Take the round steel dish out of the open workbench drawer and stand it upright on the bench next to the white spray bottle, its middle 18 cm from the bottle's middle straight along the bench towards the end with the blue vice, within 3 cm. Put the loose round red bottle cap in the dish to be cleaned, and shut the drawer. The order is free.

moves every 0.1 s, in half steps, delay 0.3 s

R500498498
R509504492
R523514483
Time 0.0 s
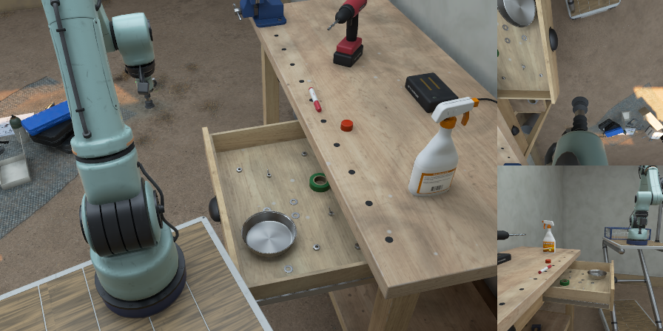C543 R437670491500600500411500455040e437557421

R544528475
R563542466
R576548459
R579550456
R579552456
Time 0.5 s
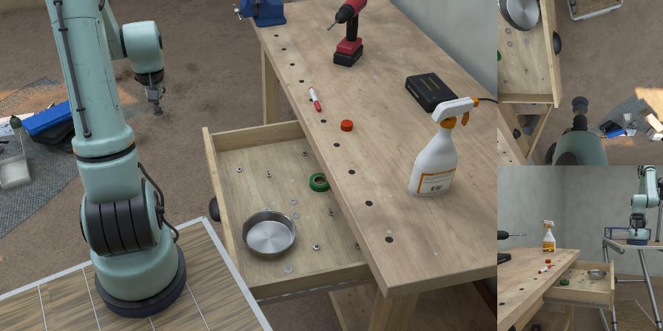C543 R444675487500600500411500455040e438557422

R579554456
R581554454
R581552454
R579552456
R579552456
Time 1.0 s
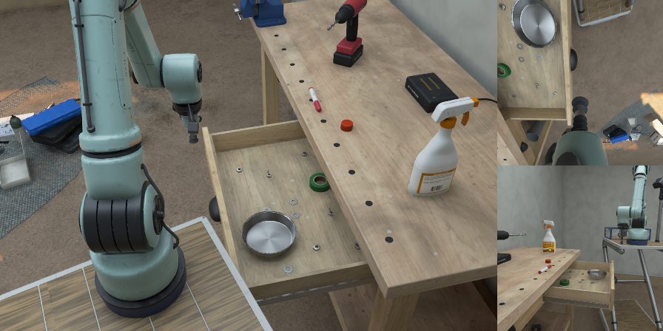C543 R466690476500600500411500455040e446560429

R579554456
R579554456
R575558457
R572564460
R564572463
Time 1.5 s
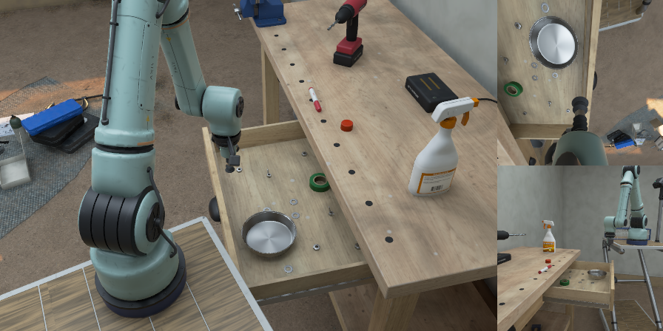C543 R489706465500600500411500455040e462568439

R557578467
R546586475
R535590481
R524586485
R512574489
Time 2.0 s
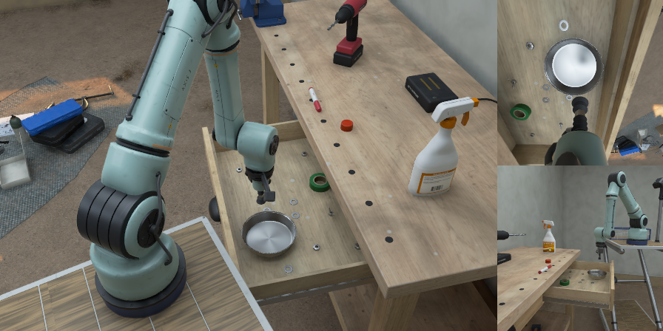C543 R507726455500600500411500455040e483583449

R505556493
R501540496
R500522498
R500506498
hold
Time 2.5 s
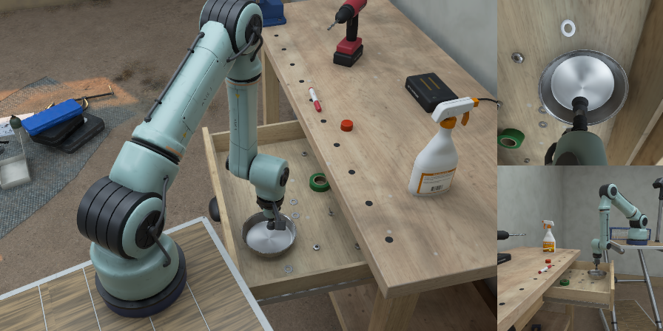C543 R512745453500600500411500455040e495603459

R500498498
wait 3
R497494496
hold
hold
R500500498500500500460
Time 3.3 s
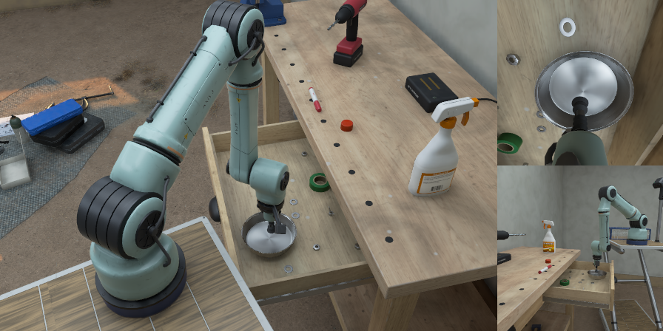C543 R512749453500600500411500455040e495607460

R495514497
R491528498
R494532499
R495530497
R497522496
R498512498
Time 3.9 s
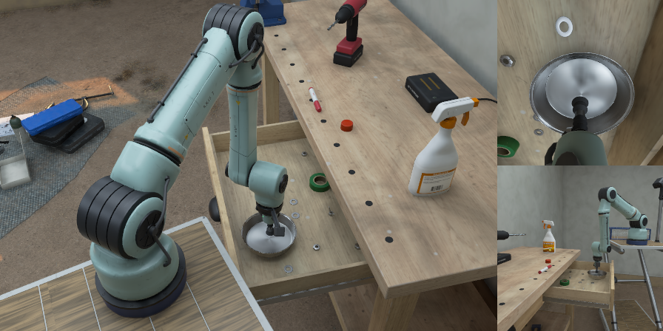C543 R511752453500600500411500455000e495610462

R500504498
hold
hold
hold
R498478498
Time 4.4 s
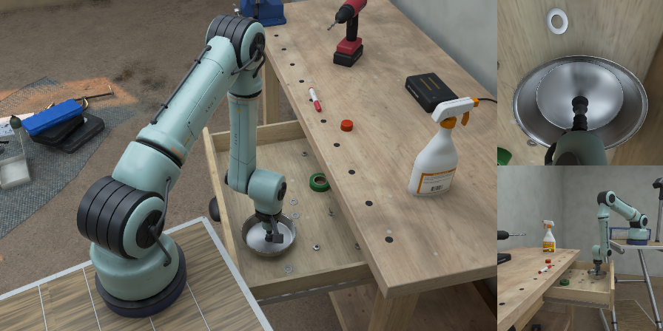C543 R510757453500600500411500455000e496616464

R500456500
R502432508
R505412517
R509404535
R514406550
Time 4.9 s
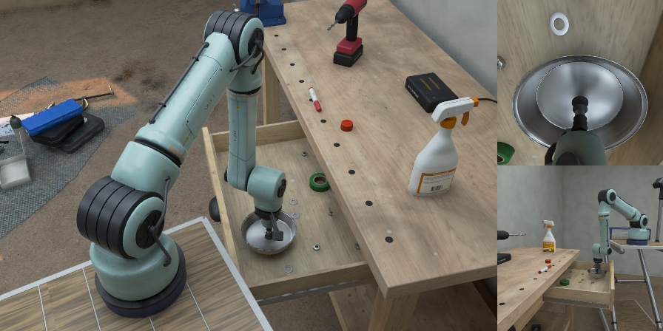C543 R510753453500600500411500455000e495611463

R518410562
R519414568
R526420570
R536424568
R549430564
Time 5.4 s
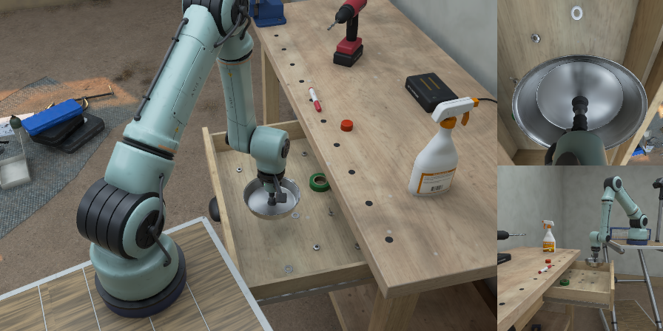C543 R513729464500600500411500455000e488589452

R564438559
R581454550
R594468543
R600482534
R605490527
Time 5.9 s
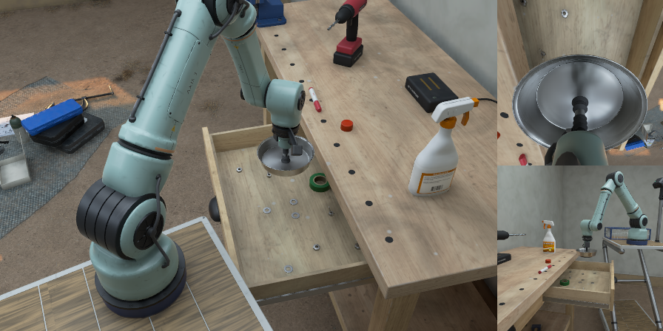C543 R525709482500600499411500455000e489582444

R606494522
R606496520
R607498518
R606498520
R606498520
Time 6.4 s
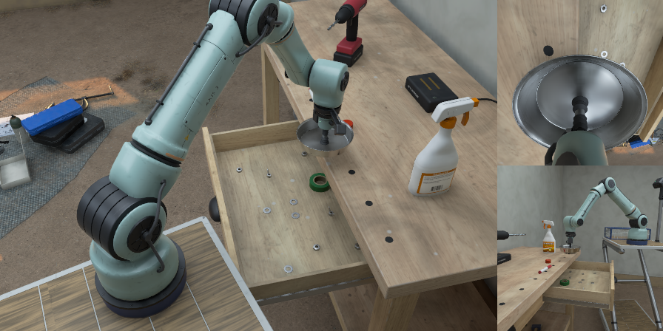C543 R552705492500600499411499455000e503592443

R606498520
R606498522
R602502521
R576512514
R549522509
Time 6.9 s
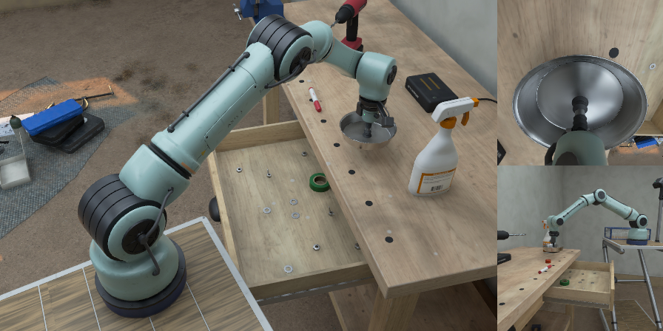C543 R579705498500600499411499455000e519612444

R535524512
R523528506e497616515
R514534497e505564495
R511526496e515526481
R504518501e515516483
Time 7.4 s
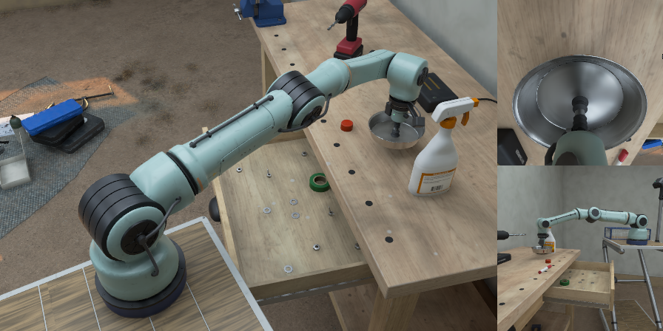C543 R601710503500600499411499455000e525646449

R502508502e510512486
R502502500e505508493
hold
hold
R498496500500500500530
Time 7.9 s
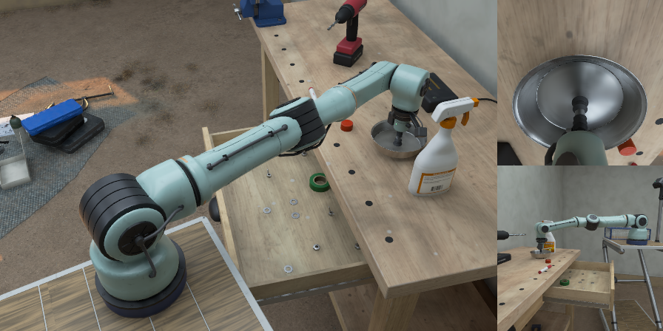C543 R603718503500600500411500455000e527656447

R498498500
R500498498
hold
hold
R498484498
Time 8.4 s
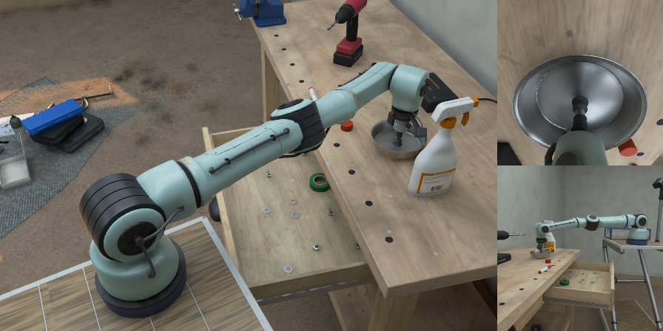C543 R603718503500600500411500455040e527657446

R498466498
R494446501e502450500
R487436505e504428491
R472442516e504424489
R455464529
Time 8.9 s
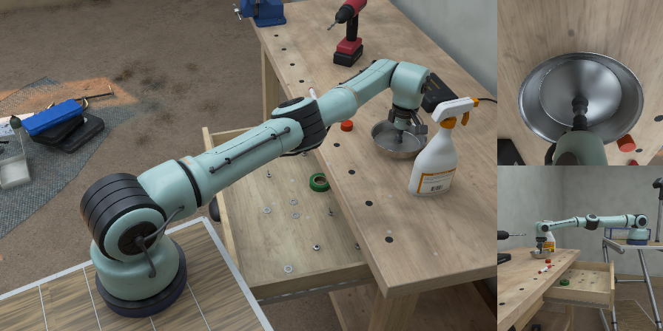C543 R603715503500600500411500455040e527655446

R437482545
R425492557
R420500560
R420502560
R431508552
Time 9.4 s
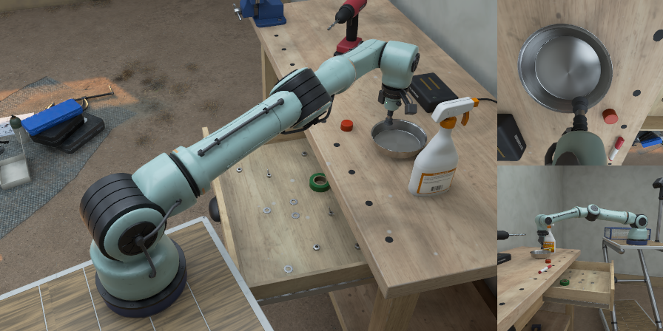C543 R594704510500600500411500455040e527636445

R444520539
R462526526
R480526512
R493518503
hold
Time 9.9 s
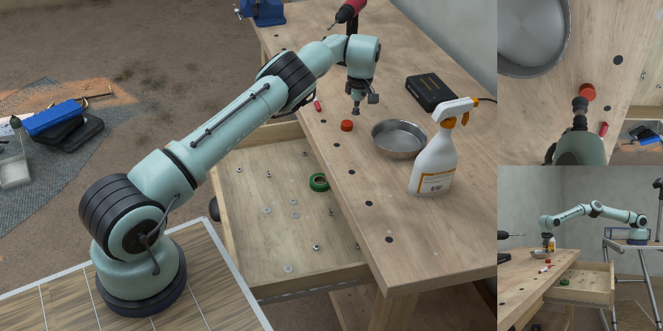C543 R575707525500600500411500455040e520632451

hold
R500496498
hold
R497500496500500500460
R497508494
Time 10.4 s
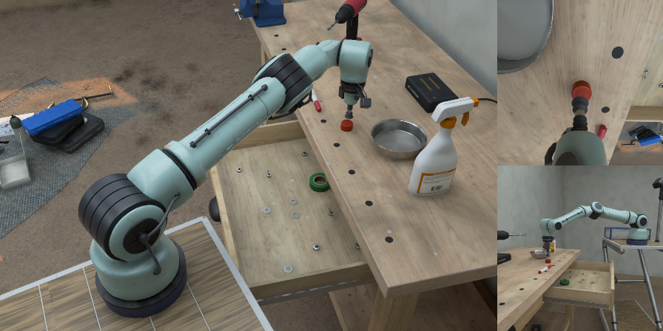C543 R572711528500600500411500455040e519634453

R497518494
R497520494
R497518496
R499512496
R500506498
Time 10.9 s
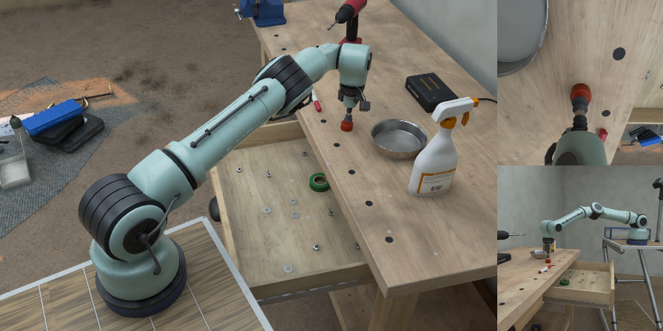C543 R572714527500600499411500455000e519635453

R500500498
hold
hold
R500494498
R500478498
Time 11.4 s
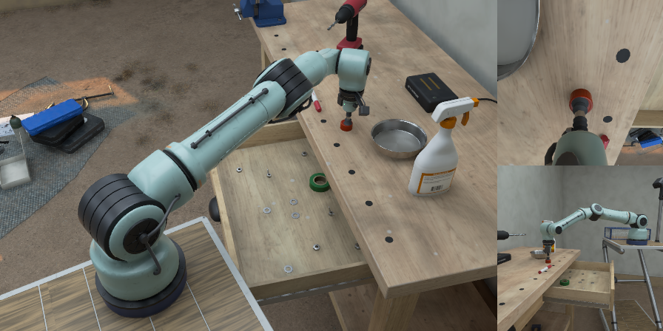C543 R571717527500600499411500455000e519637453

R501458496
R512436488
R526426477
R548438462e521478470
R563460449
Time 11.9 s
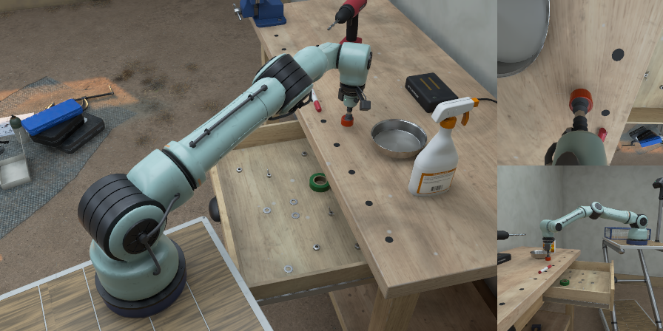C543 R572711527500600499411500455000e519634453

R576480439
R579492436502500500500
R578502438
R569512446
R551532460
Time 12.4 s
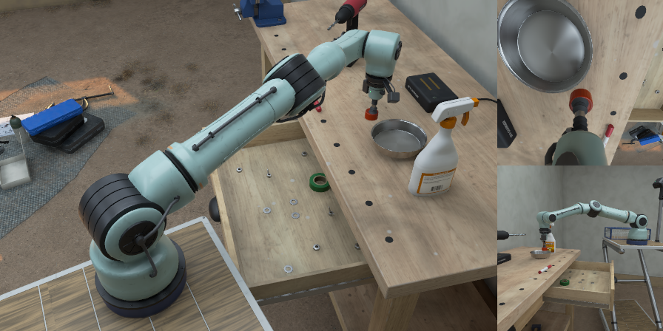C543 R588699514500600500411500455000e524631446

R534548473
R516548487
R503540495
R500526498
R500516500
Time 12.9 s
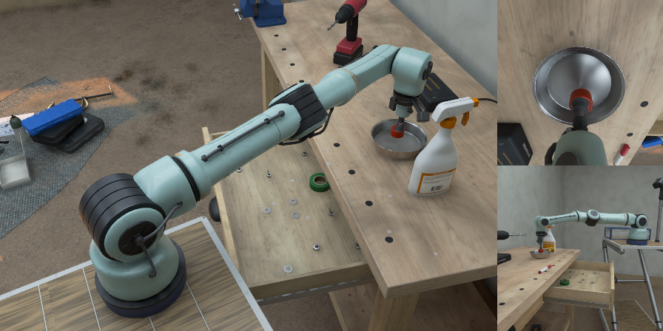C543 R603708503500600500411500455000e527647447

hold
R500500498
hold
hold
R500498498500500500530
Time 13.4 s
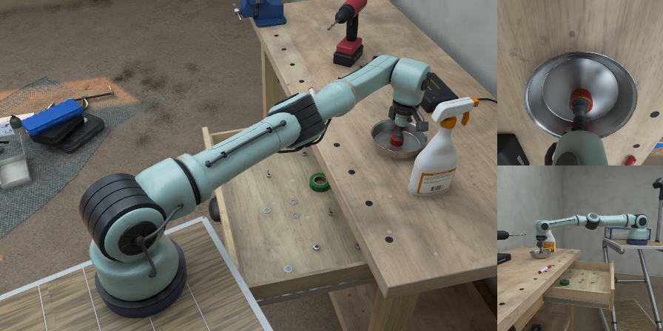C543 R603713503500600500411500455000e526654447

hold
hold
hold
R498494498
R498478498e513478485
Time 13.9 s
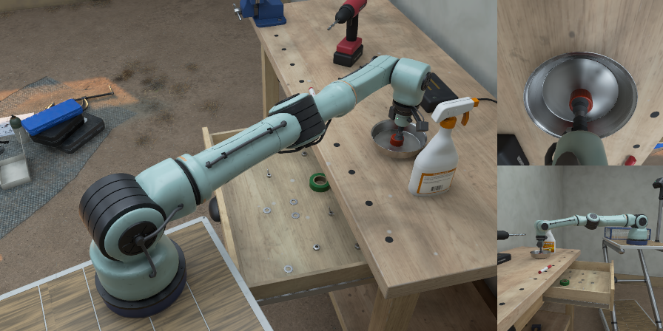C543 R603713503500600500411500455040e526654447

R494458499e521452472
R483442497
R465442497
R442462493502500498500
R419486493501500496500
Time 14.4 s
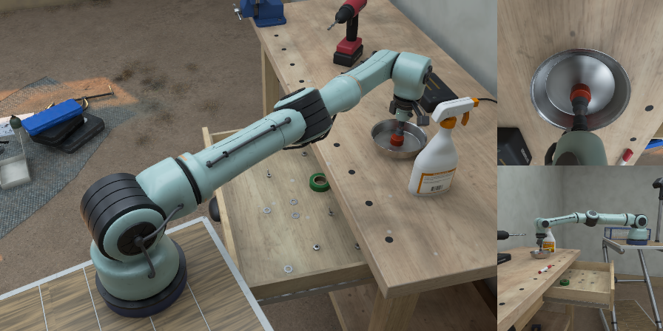C543 R602708504500600500411500455040e529648444

R403502492502500489500
R395510494503500485500
R389512495504500481500
R391512495504498477500
R391512493503498475500
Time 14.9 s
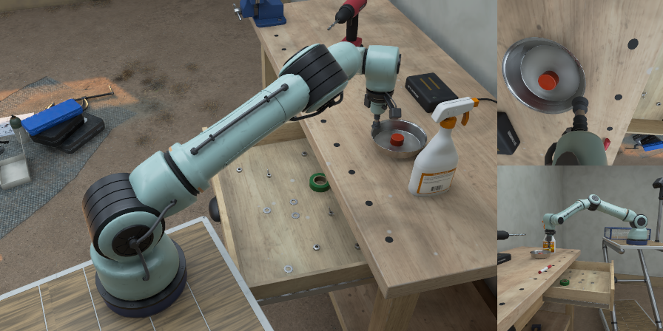C543 R583702503507600501411507455040e531617430

R391512493505500475500
R391512495506500477500e398440554
R391510495506500477500e391452558
R393510494505502475500e393464555
R391510495505502475500e416478541
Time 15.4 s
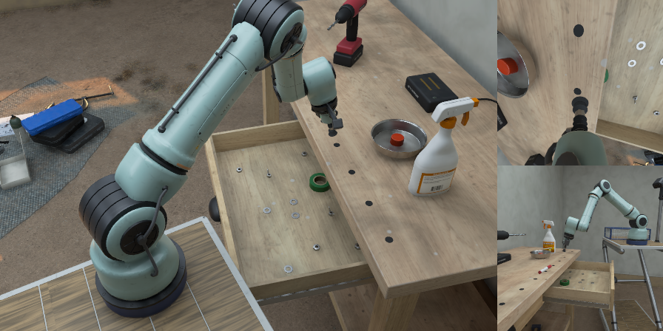C543 R553706501530595506415529455040e512593436

R393512494505500475500
R393512494507500474500
R395510494508500476500
R395510496506500477500
R393510496505500475500
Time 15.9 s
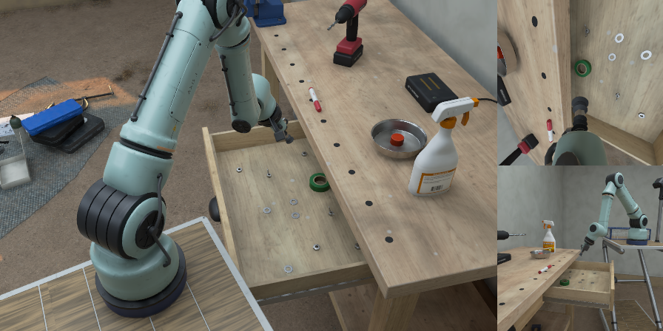C543 R524710500551585510425550457040e487584448

R393510494505500475500
R393510494505502475500
R393512494505502475500
R393516494505500475500e413544547
R397520495505500475500e413552545
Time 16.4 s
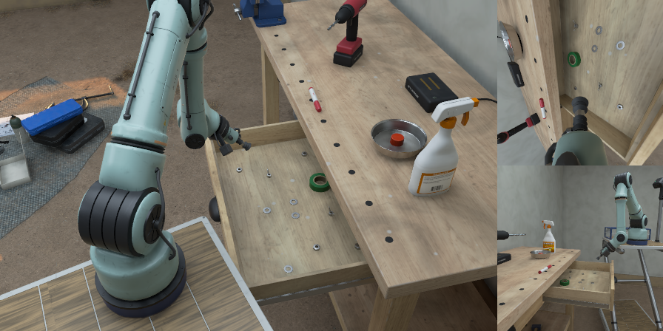C543 R494713499570570515439569461040e471588458

R405536496505500475500e411570548
R418554496505500475500
R440574495504500477500
R465590497504500479500
R483598497505500483500e456622535
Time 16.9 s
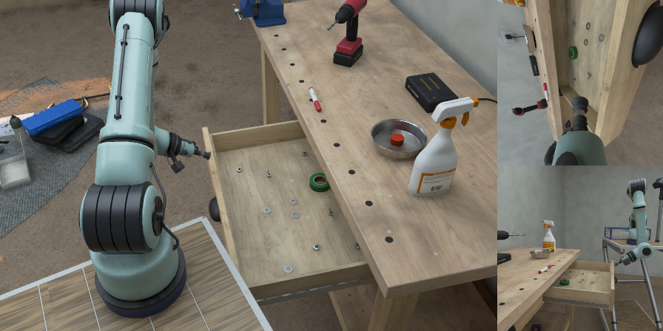C543 R467721498584550518458584465040e447601471

R495598497504500487500e474616525
R510584500500500492500e489594516
R521566502e502570512
R527540503e513540506
R527516505
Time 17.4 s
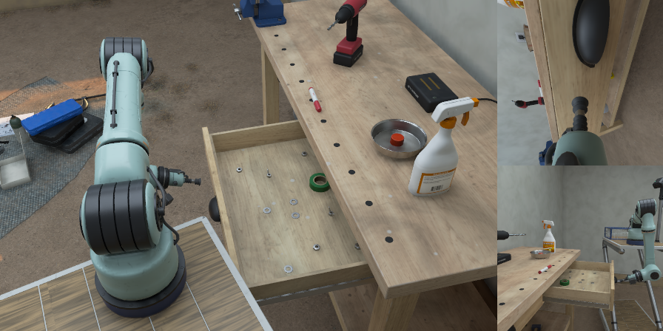C543 R460747497592535519472591468040e432632481

R519502502
hold
hold
hold
R513498502
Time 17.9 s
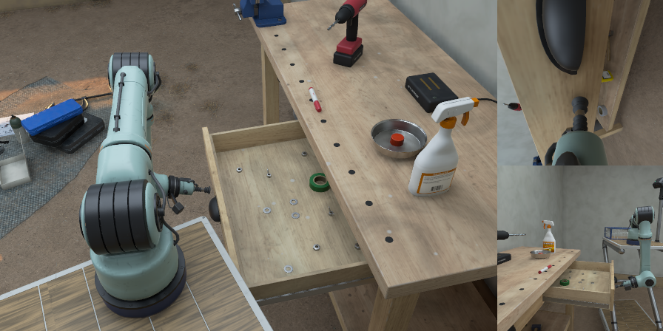C543 R466754499592534519473591468040e434643483

R525498503
R536498505
R546496507
R567496511502500500500e544498504
R584498514e555500502
R595498516e557500501
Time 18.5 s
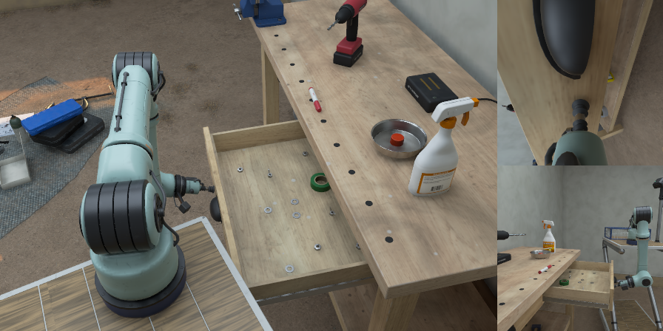C543 R471755500592534519473591467040e436643483

R599496518e559498499
R599496518e558500497
R599496518e558502497
R597498518e558504495
R597498518
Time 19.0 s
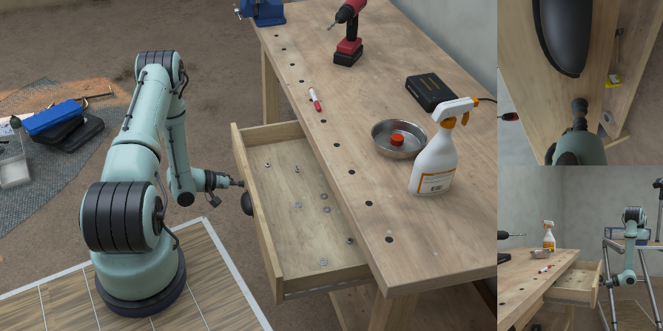C543 R495754505592534519473591468040e449643484

R597498518
R599496516
R597496516
R595496518
R593496517
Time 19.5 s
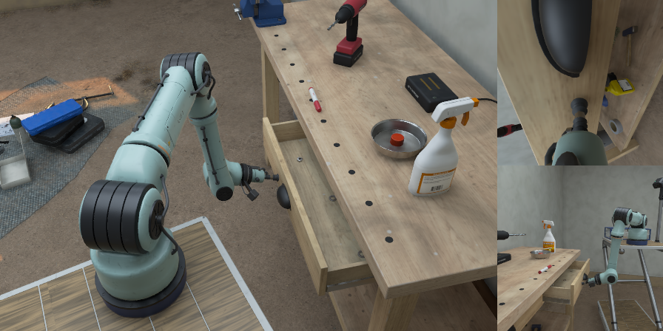C543 R519755510592534519473591468040e465644482

R589496516
R576498512e548514485
R563496510
R546496507
R534496506
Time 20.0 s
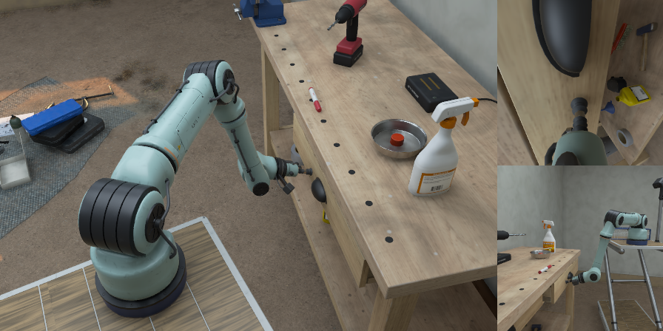C543 R547755516592534519473591468040e478648479

R529498503
R523498502
R513496502
hold
hold
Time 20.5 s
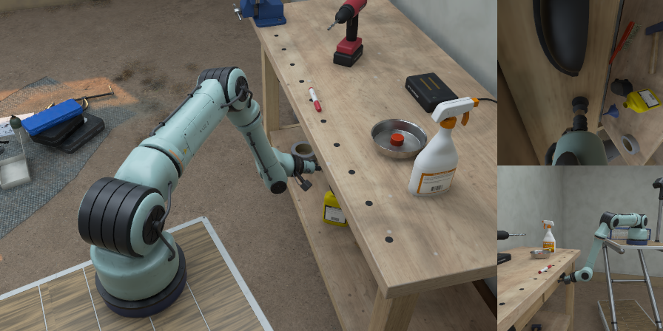C543 R559755518592534519473591468040e486651477

hold
R482494493
R461490489
R439486487
R424486484
R421486483
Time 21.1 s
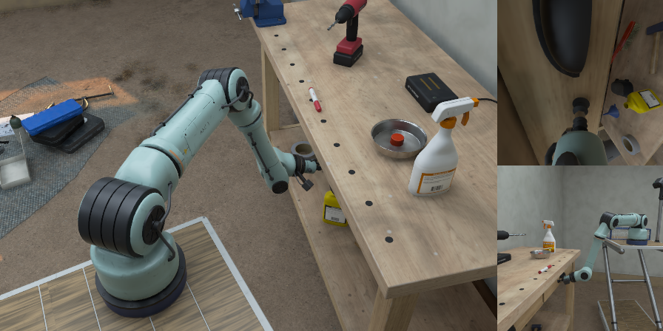C543 R558754518592534519473591468040e486651477

R432488485
R451490489
R466492490
R482494493
hold
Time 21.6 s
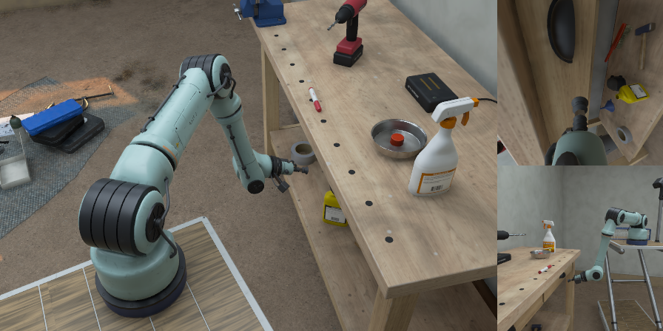C543 R540751514592534520473591468040e475644480

R500496498
hold
hold
hold
R500498498
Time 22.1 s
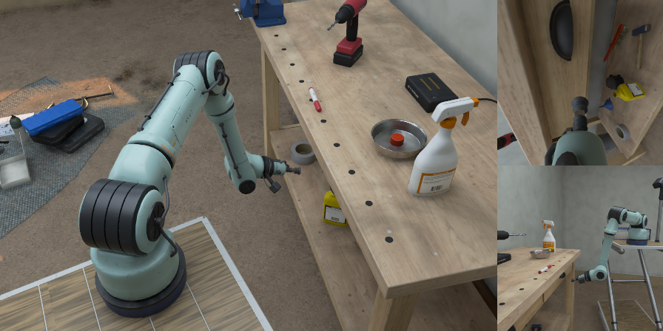C543 R535751513592534519473591468040e473642480

hold
hold
hold
hold
hold
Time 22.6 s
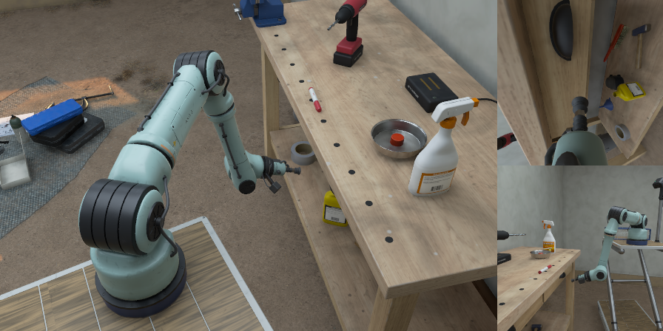C543 R535751513592534519473591468040e473643480

hold
hold
hold
hold
hold
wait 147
done
